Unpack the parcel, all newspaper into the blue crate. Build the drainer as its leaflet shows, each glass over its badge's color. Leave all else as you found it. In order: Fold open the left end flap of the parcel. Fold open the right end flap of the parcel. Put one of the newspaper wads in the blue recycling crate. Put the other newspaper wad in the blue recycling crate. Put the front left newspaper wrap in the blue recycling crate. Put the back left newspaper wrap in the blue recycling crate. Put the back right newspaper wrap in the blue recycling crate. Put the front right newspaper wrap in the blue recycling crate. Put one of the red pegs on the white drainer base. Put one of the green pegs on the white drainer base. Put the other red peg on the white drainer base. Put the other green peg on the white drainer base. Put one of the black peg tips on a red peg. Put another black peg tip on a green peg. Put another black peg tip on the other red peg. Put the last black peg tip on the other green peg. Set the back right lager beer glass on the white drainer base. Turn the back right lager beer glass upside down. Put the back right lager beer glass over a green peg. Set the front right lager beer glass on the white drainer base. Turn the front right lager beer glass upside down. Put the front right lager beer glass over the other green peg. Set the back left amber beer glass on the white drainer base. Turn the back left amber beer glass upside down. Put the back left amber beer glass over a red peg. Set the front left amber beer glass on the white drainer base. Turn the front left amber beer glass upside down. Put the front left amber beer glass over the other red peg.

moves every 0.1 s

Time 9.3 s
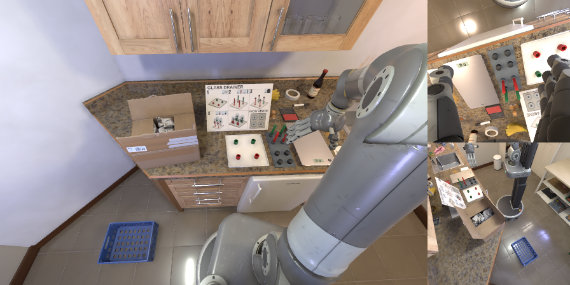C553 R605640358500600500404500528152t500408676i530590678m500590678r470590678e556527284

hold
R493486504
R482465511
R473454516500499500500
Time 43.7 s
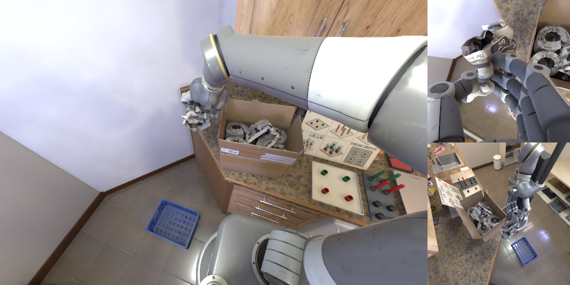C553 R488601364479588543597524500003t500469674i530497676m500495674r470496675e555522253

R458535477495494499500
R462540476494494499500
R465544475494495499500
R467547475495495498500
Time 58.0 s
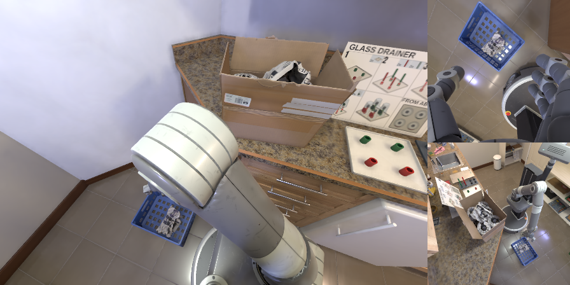C553 R441689324484598510596512526120t500427676i530571678m500570678r470570678e494541277

R502435505499503499500
R502436507499503499500
R503436507499504499500
R503435505499503499500
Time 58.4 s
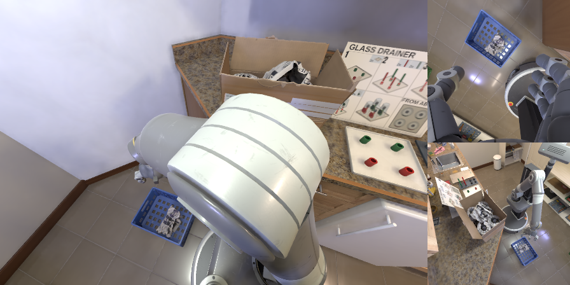C553 R442660327485598510597512521120t500427676i530571678m500570678r470570678e509530267

R503435506499503500500
R503435506500503500500
R503436506500504499500
R503436506499504499500
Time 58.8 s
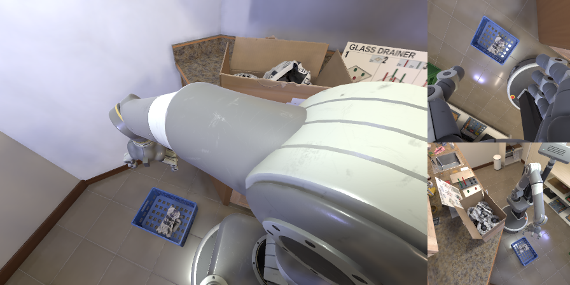C553 R443632329485598511598513516120t500427676i530571678m500570678r470570678e523525262

R503435507499503499500
R504436507499503499500
R506438508499504500500
R509440511500503500500
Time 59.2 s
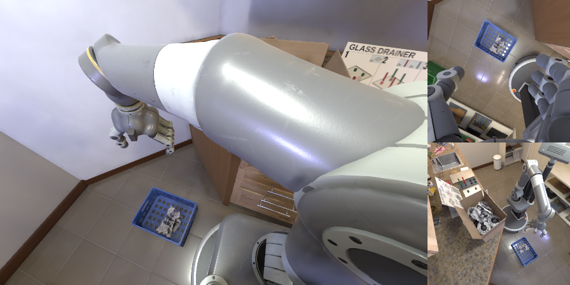C553 R445604332486598511599513511120t500427676i530571678m500570678r470570678e530523261

R514442514500503500500
R517444516500504500500
R521447519503504500500
R525450520505503501500
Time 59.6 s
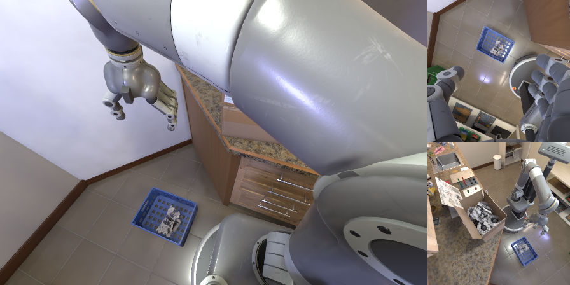C553 R453579339485598514599514506120t500427676i530571678m500570678r470570678e533522261

R529452522507504502500
R533454525507504503500
R536458528507504502500
R538461529507504502500
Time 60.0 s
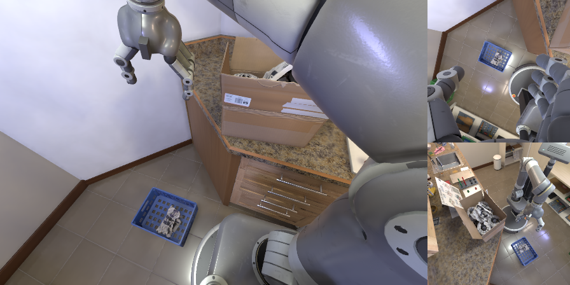C553 R467559350483595525598517502120t500427676i530571678m500570678r470570678e539522260

R540465527507503502500
R544470526507503502500
R547475524507504502500
R548480522506504502500
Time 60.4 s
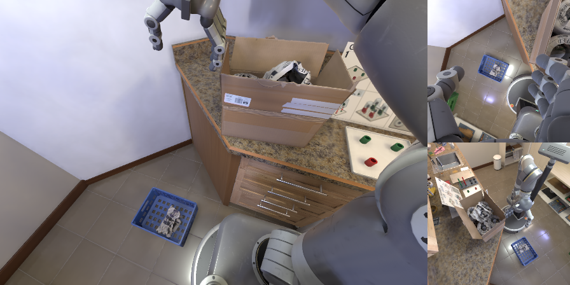C553 R486545362481592535598521499120t500427676i530571678m500570678r470570678e544521259

R550486520502504499500
R552491519498505496500
R553496517496504495500
R556501515496504495500
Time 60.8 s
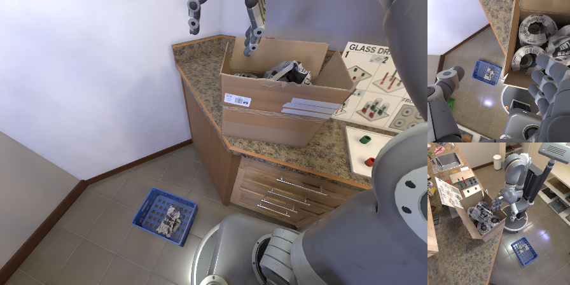C553 R509541370486593535598517493120t500427676i530571678m500570678r470570678e544522261

R559506513496504495500
R560509511495504495500
R561511510495504495500e492502513
R561512510496505495500
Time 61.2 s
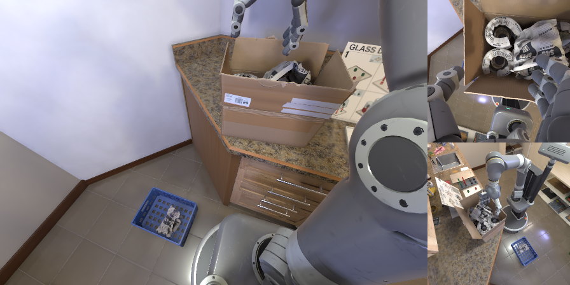C553 R536545375494595529599510486120t500427676i530571678m500570678r470570678e542522266

R558511510496505495500
R554510509495504495500
R535508506492502496500
R515505503490501499500
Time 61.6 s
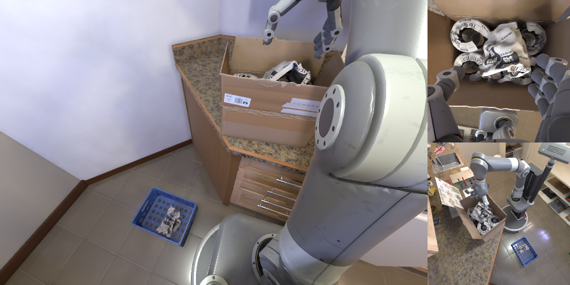C553 R558549379501598521598503481120t500427676i530571678m500570678r470570678e537525278

R504503503489501500500
R503503503488500500500
R503504502488500501500
R502504502491500502500
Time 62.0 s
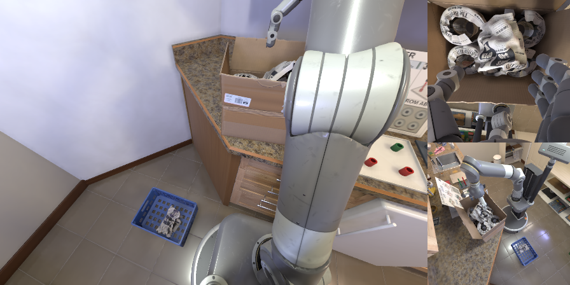C553 R560550379501600504598500480120t500427676i530571678m500570678r470570678e537531294

R501502502495500501500
R500500500
hold
hold
